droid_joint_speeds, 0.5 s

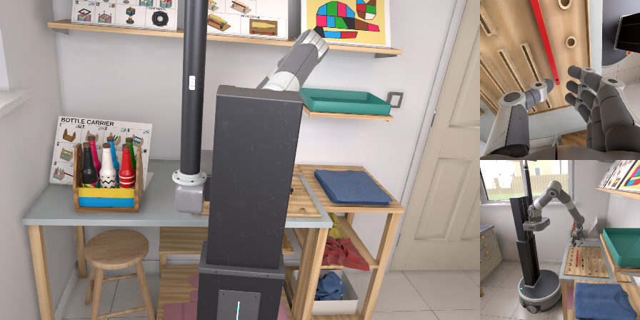R joints 36 54 46 119 -71 47 -132, 496 35 115, -8 4 -100, -98 16 8, 23, tips 0 -24 176, 30 22 178, 0 22 178, -30 22 178. Torso joints 845. Base. Camera -971 51 814, 92 -2 -38, 1 -100 9

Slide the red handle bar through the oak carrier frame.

[-0.03, 0.17, -0.12, -0.10, -0.22, -0.01, -0.43, 0.84, 0.000, 0.000, 0.000, 0.000, 0.000, 0.000, 0.000, 0.000, 0.000, 0.000, 0.000, 0.000, 0.002, 0.000, 0.000, 0.000]
